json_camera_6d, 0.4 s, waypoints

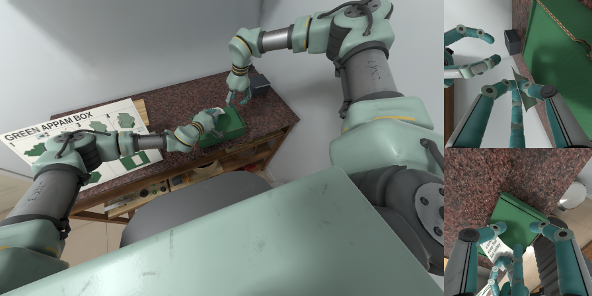R 62 -217 685, -2 46 89, 33 84 -43, 46, tips 0 -31 147, 27 15 147, -27 15 147. L -26 -162 683, 45 -56 70, 16 82 55, 0, tips 0 8 147, 6 -3 146, -5 -6 146. Base. Head -20 59. Camera 1480, 0 -51 -86
{"right": {"position": [0.062, -0.217, 0.685], "rotation": [0.943, -0.286, 0.171, 0.333, 0.841, -0.426], "gripper": 0.046, "thumb": [0.000, -0.031, 0.147], "index": [0.027, 0.015, 0.147], "middle": [-0.027, 0.015, 0.147]}, "left": {"position": [-0.026, -0.162, 0.683], "rotation": [0.880, 0.138, -0.455, 0.156, 0.820, 0.551], "gripper": 0.000, "thumb": [0.000, 0.008, 0.147], "index": [0.006, -0.003, 0.146], "middle": [-0.005, -0.006, 0.146]}, "base": [0.000, 0.000, 0.000], "head": [-0.349, 1.035]}

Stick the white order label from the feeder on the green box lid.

{"right": {"position": [-0.031, -0.229, 0.706], "rotation": [0.943, -0.286, 0.170, 0.332, 0.845, -0.419], "gripper": 0.046, "thumb": [0.000, -0.031, 0.147], "index": [0.027, 0.015, 0.147], "middle": [-0.027, 0.016, 0.147]}, "left": {"position": [-0.021, -0.139, 0.706], "rotation": [0.872, 0.128, -0.473, 0.160, 0.838, 0.522], "gripper": 0.000, "thumb": [0.000, 0.002, 0.144], "index": [-0.001, 0.000, 0.141], "middle": [0.001, 0.000, 0.142]}, "base": [0.000, 0.000, 0.000], "head": [-0.349, 1.035]}
